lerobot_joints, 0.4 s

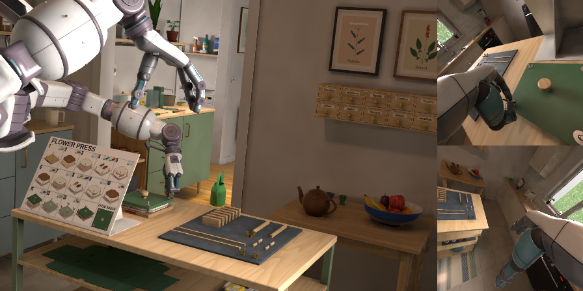R joints 96 105 -40 124 -79 88 -157, 393 -514 532, 1 -1 -100, 100 0 1, 119, tips 21 -14 152, 30 130 154, 6 130 155. L joints 94 62 -97 88 123 -60 -77, 656 338 58, 0 -1 -100, -2 100 -1, 0, tips 24 -41 134, 28 -68 136, 9 -56 79. Torso joints 532. Base. Camera 69 -1783 687, 34 92 -18, 94 -33 8
{"right_j1.pos": 95.9, "right_j2.pos": 105.1, "right_j3.pos": -39.8, "right_j4.pos": 124.1, "right_j5.pos": -78.8, "right_j6.pos": 87.8, "right_j7.pos": -156.5, "right_grip.pos": 100, "right_thumb_x.pos": 21.3, "right_thumb_y.pos": -13.6, "right_thumb_z.pos": 151.9, "right_index_x.pos": 29.9, "right_index_y.pos": 129.6, "right_index_z.pos": 153.6, "right_middle_x.pos": 5.8, "right_middle_y.pos": 130.3, "right_middle_z.pos": 154.5, "left_j1.pos": 93.7, "left_j2.pos": 62.0, "left_j3.pos": -96.7, "left_j4.pos": 88.3, "left_j5.pos": 123.1, "left_j6.pos": -59.6, "left_j7.pos": -77.0, "left_grip.pos": 0, "left_thumb_x.pos": 24.4, "left_thumb_y.pos": -41.2, "left_thumb_z.pos": 133.8, "left_index_x.pos": 28.3, "left_index_y.pos": -68.1, "left_index_z.pos": 136.2, "left_middle_x.pos": 8.9, "left_middle_y.pos": -55.6, "left_middle_z.pos": 78.8, "t1.pos": 531.8, "forward.pos": 0.0, "left.pos": 0.0, "turn_left.pos": 0.0}

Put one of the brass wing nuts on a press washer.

{"right_j1.pos": 95.9, "right_j2.pos": 105.1, "right_j3.pos": -39.8, "right_j4.pos": 124.1, "right_j5.pos": -78.8, "right_j6.pos": 87.8, "right_j7.pos": -156.5, "right_grip.pos": 100, "right_thumb_x.pos": 21.2, "right_thumb_y.pos": -13.5, "right_thumb_z.pos": 151.9, "right_index_x.pos": 30.0, "right_index_y.pos": 129.5, "right_index_z.pos": 153.6, "right_middle_x.pos": 5.7, "right_middle_y.pos": 130.2, "right_middle_z.pos": 154.5, "left_j1.pos": 93.7, "left_j2.pos": 62.0, "left_j3.pos": -96.7, "left_j4.pos": 88.3, "left_j5.pos": 123.1, "left_j6.pos": -59.6, "left_j7.pos": -77.0, "left_grip.pos": 6, "left_thumb_x.pos": 24.4, "left_thumb_y.pos": -36.1, "left_thumb_z.pos": 133.0, "left_index_x.pos": 27.1, "left_index_y.pos": -77.1, "left_index_z.pos": 135.3, "left_middle_x.pos": 8.9, "left_middle_y.pos": -54.6, "left_middle_z.pos": 85.8, "t1.pos": 531.9, "forward.pos": 0.0, "left.pos": 0.1, "turn_left.pos": 0.0}
